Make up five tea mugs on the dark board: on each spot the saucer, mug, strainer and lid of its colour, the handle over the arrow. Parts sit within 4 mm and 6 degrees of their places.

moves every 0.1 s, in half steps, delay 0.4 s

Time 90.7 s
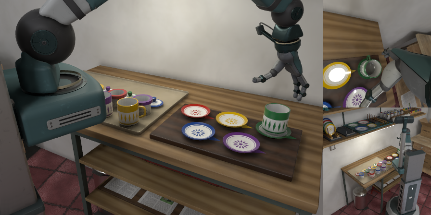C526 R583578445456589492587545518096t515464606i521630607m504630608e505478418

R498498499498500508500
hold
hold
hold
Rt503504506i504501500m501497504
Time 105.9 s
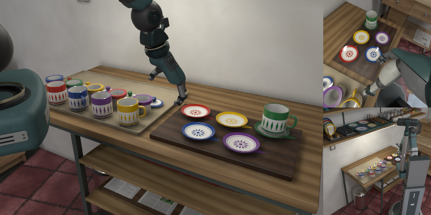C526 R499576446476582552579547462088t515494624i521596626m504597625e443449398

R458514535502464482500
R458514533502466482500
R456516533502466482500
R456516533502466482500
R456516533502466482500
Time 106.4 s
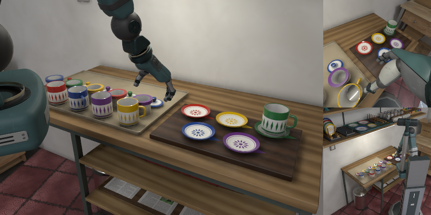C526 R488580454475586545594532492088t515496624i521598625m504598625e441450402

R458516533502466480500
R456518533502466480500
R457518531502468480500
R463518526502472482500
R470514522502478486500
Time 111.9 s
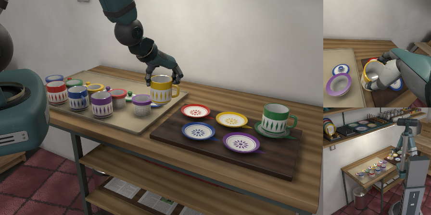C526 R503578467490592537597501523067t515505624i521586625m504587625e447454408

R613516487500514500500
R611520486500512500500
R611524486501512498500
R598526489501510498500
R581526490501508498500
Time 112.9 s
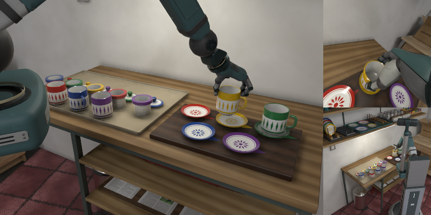C526 R557587463499592538600500501067t515505624i521586625m504587625e474476411

R501500498500500500500
hold
hold
R500498500
R500502500
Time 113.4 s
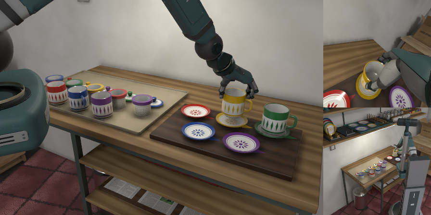C526 R558588462500592538600500500067t515505625i521586625m504587625e475477411

R501510498
R501518498
R501524498
R500522500
R500516500
hold
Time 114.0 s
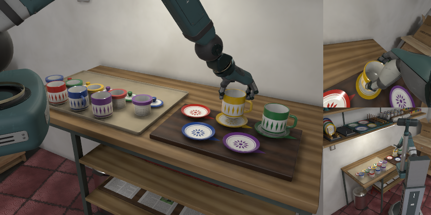C526 R558590462500592538600500500067t515505625i521586625m504587625e476479411

hold
R499500497
hold
hold
Rt501511500i500493500m500496500
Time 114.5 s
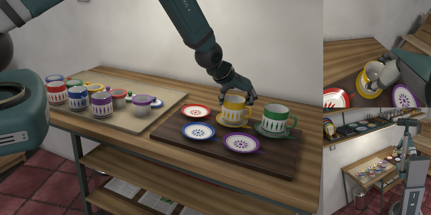C526 R558594462500592538600500500067t515505625i521586625m504587625e477481412

R500500500t500499500i500499500m500499500
Rt500498500i500502500m500502500
Rt500496500i500504500m500504500
Rt500491500i500513500m500512500
Rt500480496i500521497m500523497
Rt500476492i500531488m500528491
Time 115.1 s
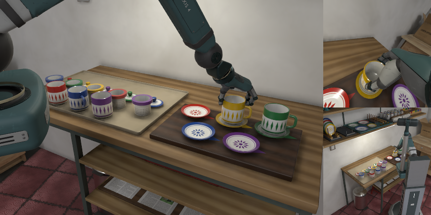C526 R558594462500592538600500500071t515502625i521588625m504588625e477481412

Rt502472485i500531482m500529485
Rt500479485
Rt497487489m500512490
Rt499493494m501506495
Rt500498497
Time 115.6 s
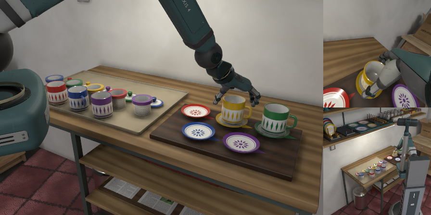C526 R558594462500592538600500500096t515478618i521619616m504618618e477481412

Ri500500499
hold
R500492500
R500478500
R500462500503504503500
R497450501505510510500
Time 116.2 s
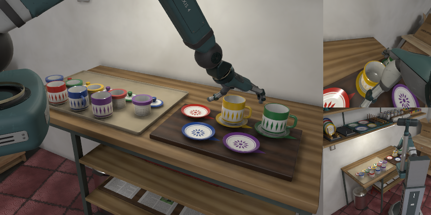C526 R558594462500592538600500500096t515464606i521630607m504630608e477481412

R497454503507516517500
R498470506510522522500
R498484506511526524500
R498490506511528524500
R496490505511530526500
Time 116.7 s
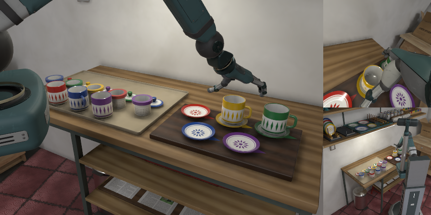C526 R558585463497591541600506494096t515464606i521630607m504630608e474475410

R498490506509530526500
R498490506507530523500
R500492506507530523500
R501490504506532523500
R501492504506532523500
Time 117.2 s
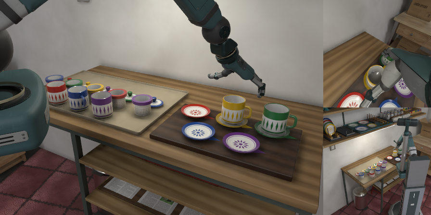C526 R557581465489585552591530471096t515464606i521630607m504630608e474475411

R501492504504532522500
R501492504504532522500
R503492505502534521500
R503492505502534521500
R503494503500534521500
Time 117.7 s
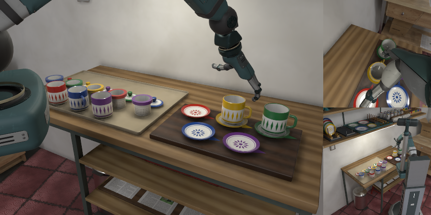C526 R557579466488579560570550449096t515464606i521630607m505630608e474477412

R501494503498534520500
R503496503498534518500
R503496503497534518500
R503496503497534518500
R503496503495534517500
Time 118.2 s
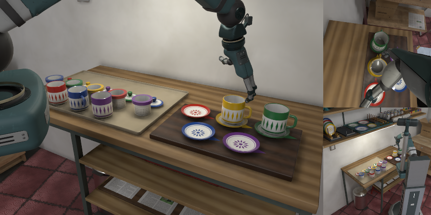C526 R557577467492577564540561432096t515464606i521630607m505630608e477481414

R501498503495532515500
R502498501494526513500
R502498501495518509500
R502500501498510506500
R499500502499504502500
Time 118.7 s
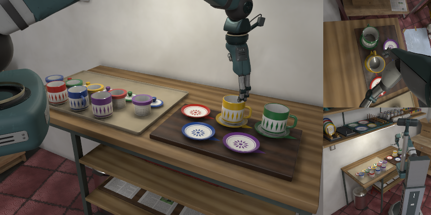C526 R559576468500578562507562422096t515464606i521630607m505630608e480488417

R500500500500502500500
R500500500
hold
hold
Rt503504506i504500501m500497504
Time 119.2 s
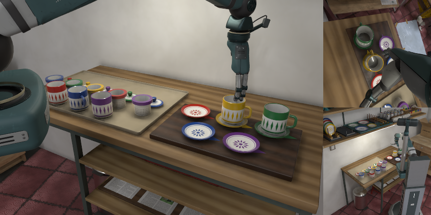C526 R559576468502580560497560420096t515464606i521630607m505630608e481491418

Rt504512510
Rt504511510m500497504
Rt502511508i501501500m500497504
Rt499520510i500502500m500497504
Rt495521508i500502499
Rt493522507i500503499m500500502
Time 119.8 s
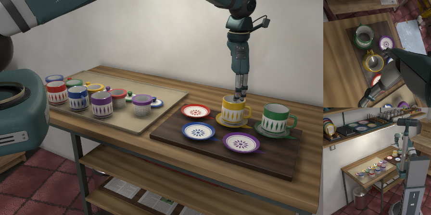C526 R559576468503580560497560420096t519474616i525630607m505628612e481491418

Rt494522505i501504498m500502501
Rt499522504i501503498m500503500
Rt500521502i501504496m500503499
Rt501516500i500504496m500504499
Rt500510500
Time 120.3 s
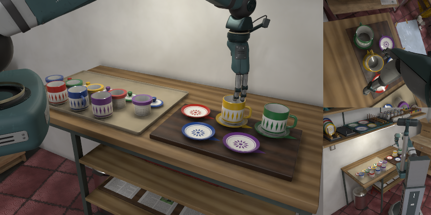C526 R559576468503580560497560420096t512503626i525635605m505627616e481491418

R500502500t500503500m500503500
R500512500t499498500m500503499
R500526500t499496500m500503499
R500548500t499495500m500504499
R500564500m500503499
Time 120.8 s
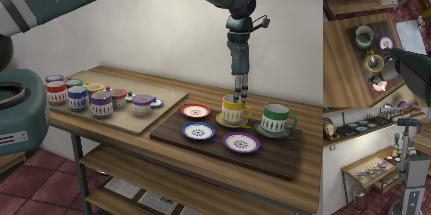C526 R559576468503580560497560420096t513522628i526640601m504632615e481491418

R499568502m500503499
R501560504m500503498
R501540504t500501500
R499520502m500503499
R499506502
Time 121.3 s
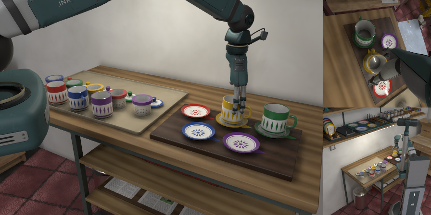C526 R559589468502580560497560420096t511516628i526640601m504636614e483497419

hold
Rm500503498
Rm500503498
Rm500503498
Rm500502499
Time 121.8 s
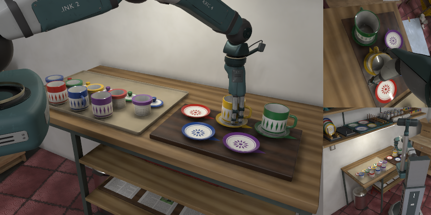C526 R559594469503580560497560420096t511517628i526640601m504641612e484500420

Rt505496500i499496504m500492506
Rt503497500i499497504m500491507
Rt500496500m500490507
Rt498512500i499497504m500491506
Rt500522498i499494505m499500500
Rt502522498i499493506m500492504
